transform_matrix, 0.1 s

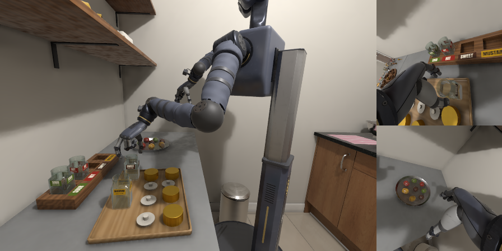R 434 72 305, 0 0 -100, 100 0 0, 96, tips 15 -12 123, 21 106 124, 4 106 125, -13 107 122, -28 104 102. L 352 498 123, 0 0 -100, -22 -98 0, 67, tips 15 -6 124, 24 -87 126, 6 -88 126, -10 -41 66, -21 -39 59. Base. Camera -249 866 395, 61 -76 -22, -78 -63 2
right matrix: 0.000 1.000 0.000 0.434 1.000 0.000 0.000 0.072 0.000 0.000 -1.000 0.305; gripper: 0.096; thumb: 0.015 -0.012 0.123; index: 0.021 0.106 0.124; middle: 0.004 0.106 0.125; ring: -0.013 0.107 0.122; little: -0.028 0.104 0.102
left matrix: 0.975 -0.221 0.003 0.352 -0.221 -0.975 -0.001 0.498 0.003 0.000 -1.000 0.123; gripper: 0.067; thumb: 0.015 -0.006 0.124; index: 0.024 -0.087 0.126; middle: 0.006 -0.088 0.126; ring: -0.010 -0.041 0.066; little: -0.021 -0.039 0.059
base: 0.000 0.000 0.000

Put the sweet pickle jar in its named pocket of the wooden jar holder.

right matrix: 0.000 1.000 0.000 0.434 1.000 0.000 0.001 0.072 0.001 0.000 -1.000 0.305
left matrix: 0.975 -0.221 0.003 0.352 -0.221 -0.975 0.000 0.497 0.003 0.000 -1.000 0.108; gripper: 0.058; thumb: 0.015 -0.010 0.124; index: 0.024 -0.083 0.126; middle: 0.006 -0.083 0.125
